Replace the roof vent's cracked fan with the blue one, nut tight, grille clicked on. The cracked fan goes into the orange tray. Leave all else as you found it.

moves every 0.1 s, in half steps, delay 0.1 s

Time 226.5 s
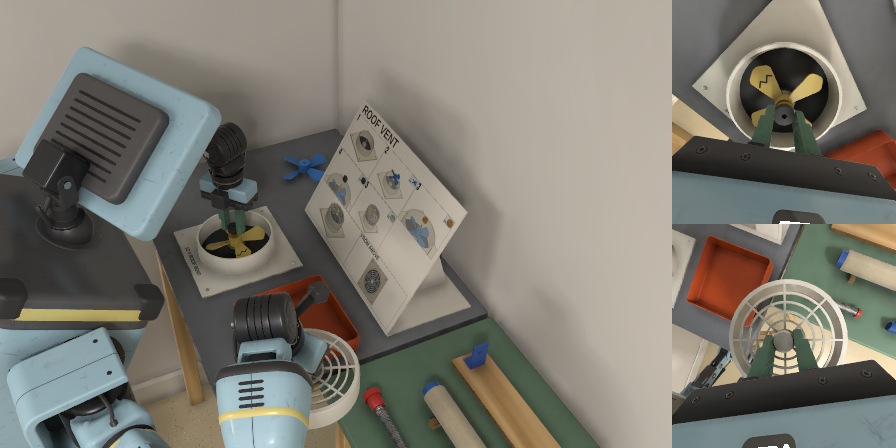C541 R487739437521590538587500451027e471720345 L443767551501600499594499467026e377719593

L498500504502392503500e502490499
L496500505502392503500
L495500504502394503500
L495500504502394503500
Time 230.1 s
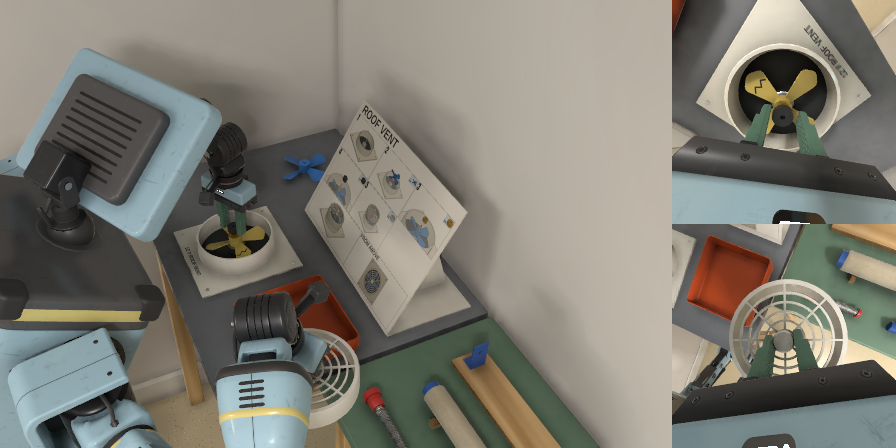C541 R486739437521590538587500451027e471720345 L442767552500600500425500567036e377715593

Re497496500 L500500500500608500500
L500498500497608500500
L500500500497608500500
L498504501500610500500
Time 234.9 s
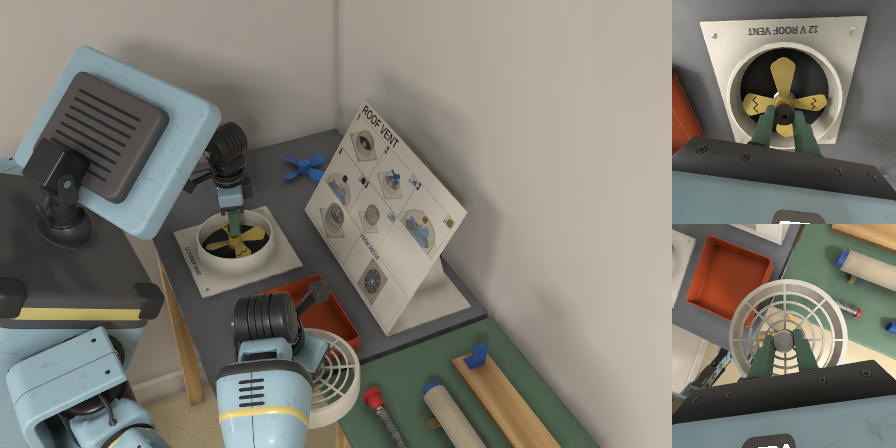C541 R487740437521590538587500451027e471719345 L443767552501600500473500596026e377716593

L493502501500390503500
L494502499501390502500
L494502499500392503500
L494502499500392503500e502492499
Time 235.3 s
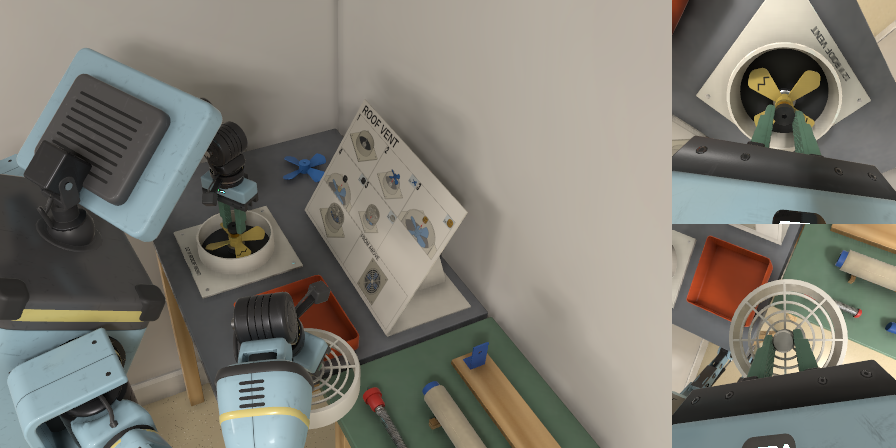C541 R487739437521590538587500451027e471719345 L443767552501600500415501553026e377715593

L496502498500390503500
L496502498500390503500
L496502498500398503500e500492497
L497502500500438503500
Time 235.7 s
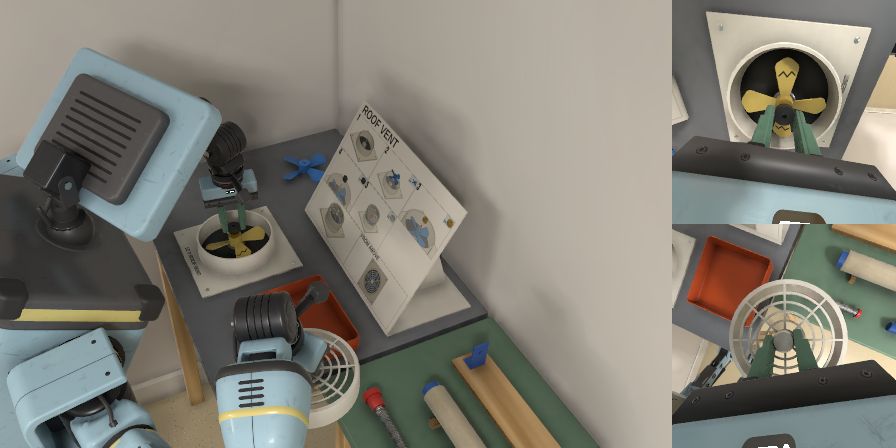C541 R486739437521590538587500451027e471719345 L443767552501600500407501463026e377714593

L499502498500480503500
hold
hold
L499502498500500503510
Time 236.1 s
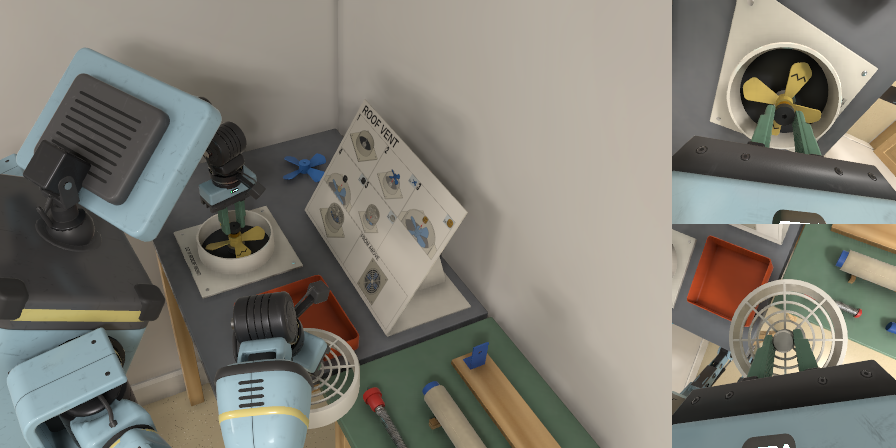C541 R486739437521590538587500451027e471719345 L442767552501600500421501438026e377713593

hold
hold
hold
L500500500500510500500
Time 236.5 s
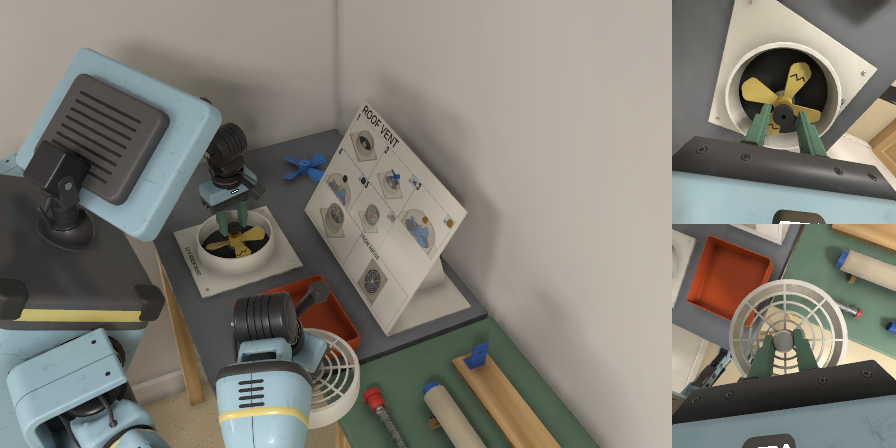C541 R487739437521590538587500451027e471719345 L442767552500600500422500438036e377713593

L500500500500548500500
L500500500499588498500
L500500500499606498500e500504503
L498500501500608500500
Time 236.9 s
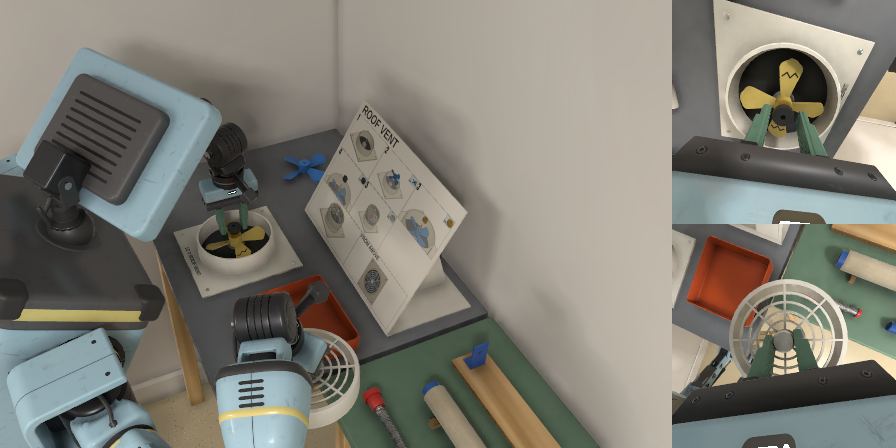C541 R487739437521590538587500451027e471719345 L442767552500600500405500469036e377714593

L500500500500610500500
L500500500498610501500e501502502
L500498500497608500500
L500498500499608498500
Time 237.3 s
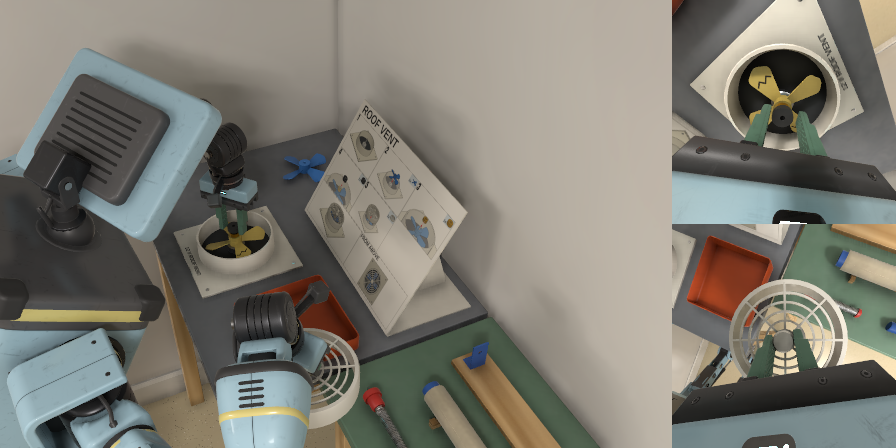C541 R487739437521590538587500451027e471720345 L442767552500600500409500541036e377715593

L500500500499608498500
L500502500500610500500e500500500
L500502500500610500500
L500500500499610498500
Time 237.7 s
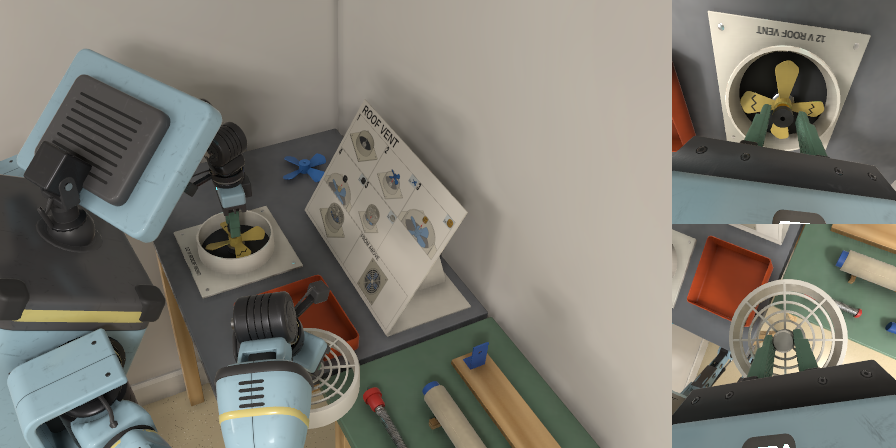C541 R487739437521590538587500451027e471719345 L442767552500600500479500598036e377716593

L500500500499608498500
L500500500500610500500
L500500500500610500500e500500500
L500500500498608501500
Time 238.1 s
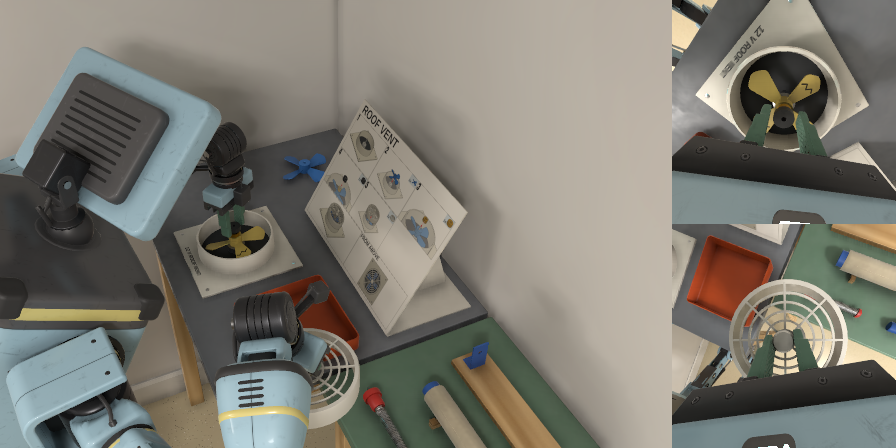C541 R486739437521590538587500451027e471719345 L442767552500600500559500581036e377718593

L500500500498608501500
L500500500499608498500
L500500500499610498500e498500501
L500500500500610500500
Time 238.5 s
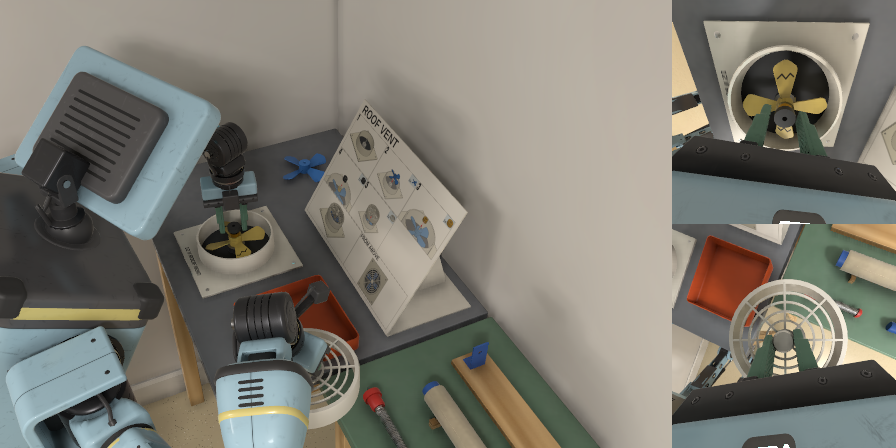C541 R487739437521590538587500451027e471719345 L442767552500600500599500511036e377719593

L500498500500608500500
L500498500498608501500
L500502500498610501500e498502501
L500502500499610498500
